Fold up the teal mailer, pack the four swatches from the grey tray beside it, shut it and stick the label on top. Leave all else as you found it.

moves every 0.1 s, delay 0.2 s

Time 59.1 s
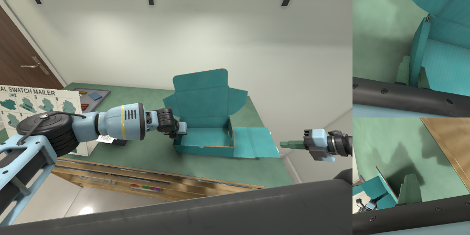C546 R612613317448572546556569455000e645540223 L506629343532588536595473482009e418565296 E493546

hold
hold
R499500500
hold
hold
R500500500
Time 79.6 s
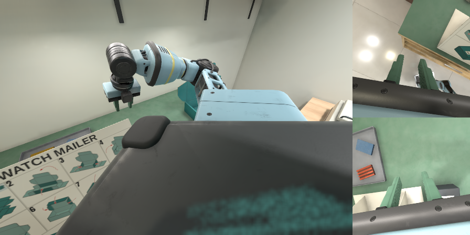C542 R444576350467591524578512561041e527549370 L389588200467590527564500577030e424543110 E427541

R458530495499500496500
R456529494499501496500
R457529494499501496500
R457530494499500496500
R456530495499500496500
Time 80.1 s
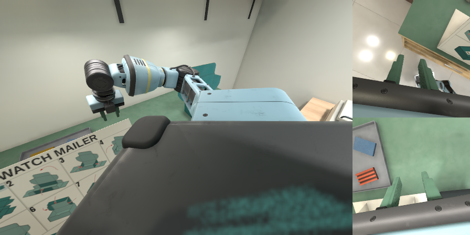C542 R425589348474594522580508560041e509554369 L389588200467590527564500577030e424543110 E427541

R456530495499501496500
R456530495499501496500e458509479
R457529495499500496500e459507477
R459527495499500497500
R464525495500500497500
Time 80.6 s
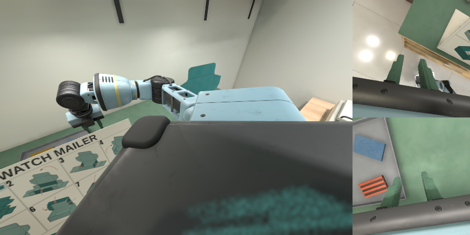C542 R401606346483597519581503559041e485561360 L389588200467590527564500577030e424543110 E427541

R478514497500500498500
R492504499
R499499501
hold
hold
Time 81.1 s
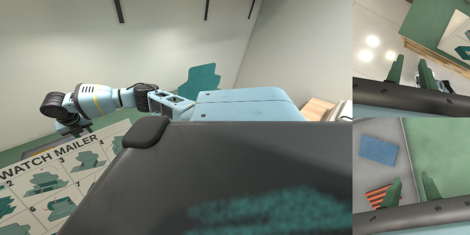C542 R389614344487598518581500559041e471564350 L389587200467590527564500577030e424543110 E427541

hold
hold
R500499501
hold
hold
hold
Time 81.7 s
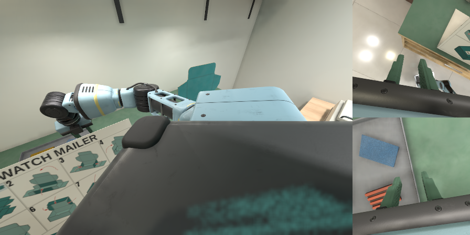C542 R389614344487597518581500559041e471564350 L389588200467590527564500577030e424543110 E427541

R499517500
R499533500
R499536500
R499528500
R500524500
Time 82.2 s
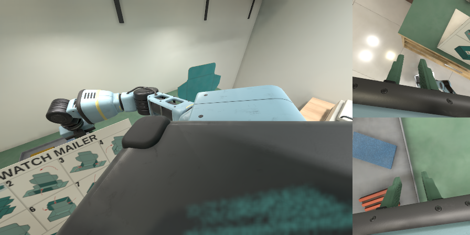C542 R388623344487598518581500559041e471567349 L389588200467590527564500577030e424543110 E427541

R500520499
R500512499
hold
hold
R500500501500500500460
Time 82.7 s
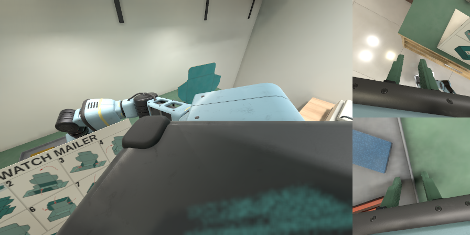C542 R388632344487598518581500559041e470572347 L389588200467590527564500577030e424543110 E427541

hold
R500500500
hold
hold
hold
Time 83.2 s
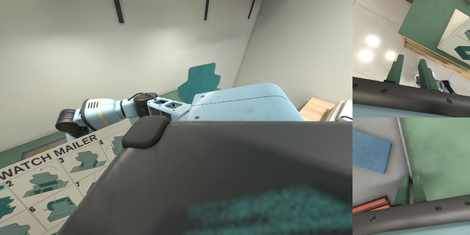C542 R388632344487598518581500559004e470572347 L389588200467590527564500577030e424543110 E427541

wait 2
R503499502
R507499505
R514499511
R520499515
R526500519
R528500521
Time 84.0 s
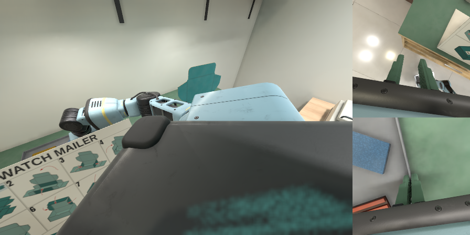C542 R391632346487598518580500559004e474572350 L389588200467590527564500577030e424543110 E427541

R529499522e528493519
R530499522
R530499522
R529500522
R529499522
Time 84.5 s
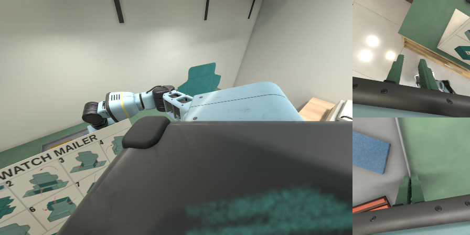C542 R406632357486597518580500560004e489570360 L389587200467590527564500577030e424543110 E427541

R530499522
R530500522
R529500522
R530499522
R530499522
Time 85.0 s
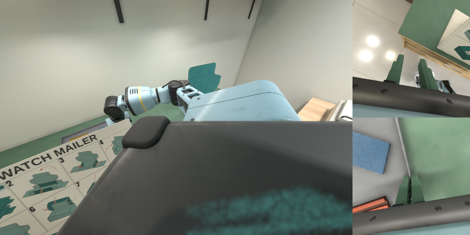C542 R422632369486597518580500560004e505567366 L389587200467590527564500577030e424543110 E427541

R530499522
R529499522
R530499522
R530500522
R530499522
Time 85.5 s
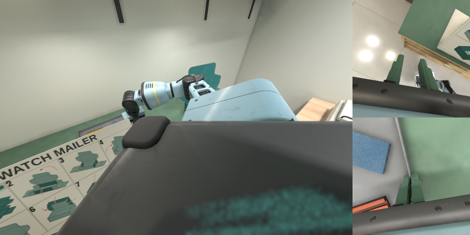C542 R438632381486597518580500560004e521562369 L389587200467590527564500577030e424543110 E427541

R529499521
R527499520
R523500517
R516499512
R510499507
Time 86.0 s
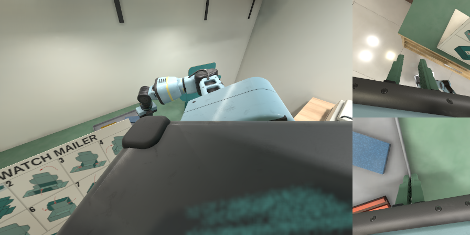C542 R454632392486597518580500560004e533557369 L389587200467590527564500577030e424543110 E427541

R505499503
hold
hold
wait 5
R501499499500500500521
hold
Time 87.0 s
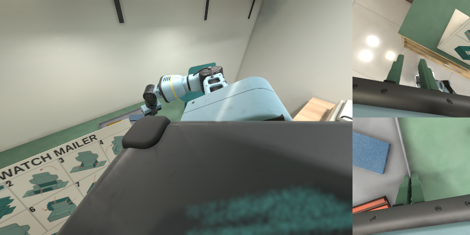C542 R459632396487597518580500559004e537555369 L389587200467590527564500577030e424543110 E427541

hold
hold
R500491500
R499475500
R498464501499506500515
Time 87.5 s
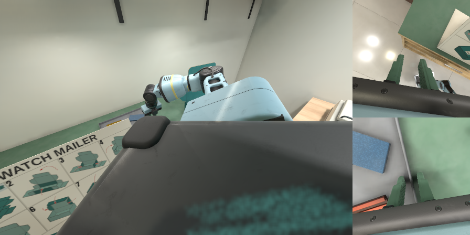C542 R459632396487597518580500559025e537554369 L389587200467590527564500577030e424543110 E427541

R495462501497517498500
R491471501495526497525
R489484501494530497500
R489495502494531498515
R490501502494531499500e478505501
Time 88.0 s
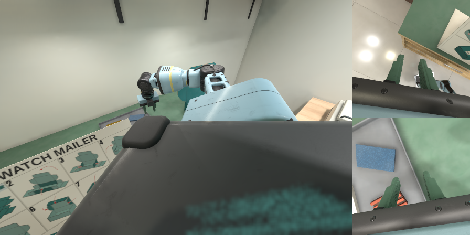C542 R457617396491598517589500545047e535553370 L389587200467590527564500577030e424543110 E427541

R490503501493532500516
R490502501493532500500
R491504501494531501500
R490503502494531502500
R490503501494531503500
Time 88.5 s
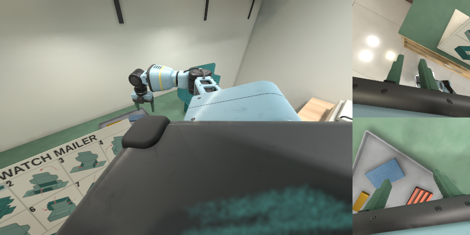C542 R451616397500600506599501487083e523557370 L388588200467590527564500577030e424543110 E427541

R490503501495531504500
R491503501495531504500
R490503502495532505500
R490503502496532505500
R490501502497531506500
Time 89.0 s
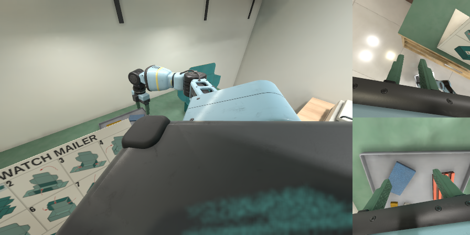C542 R446618398494600495571500430083e519560370 L389588200467590527564500577030e424543110 E427541

R490496502498531506500e507494501
R490487502499532507500
R492485501499524506500
R497492500499512503500
hold
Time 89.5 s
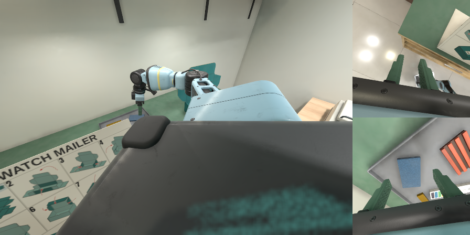C542 R440616399480598497519500402083e522558370 L389588200467590527564500577030e424543110 E427541

hold
hold
hold
R491515500
R482530500
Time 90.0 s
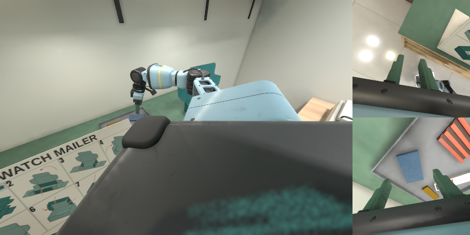C542 R439614399477597498509500400083e523558370 L389588200467590527564500577030e424543110 E427541

R481536499
R486531500
R494526499
R499521499
R500512500
